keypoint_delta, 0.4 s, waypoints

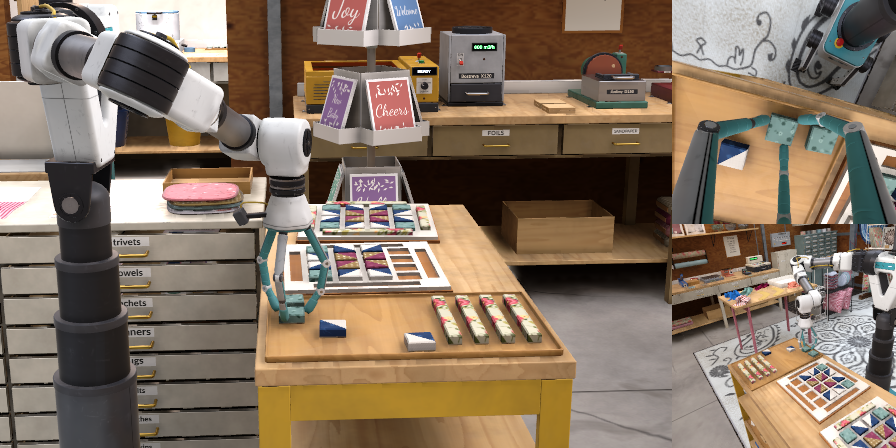R -84 579 1637, 0 100 0, 21 0 98, 50, tips 0 -31 199, 27 16 200, -28 16 200. Base. Camera 605, 0 25 97, 100 1 0

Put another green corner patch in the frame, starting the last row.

R501470502504500516497500485t500504499i492495498m507496498 B500500500
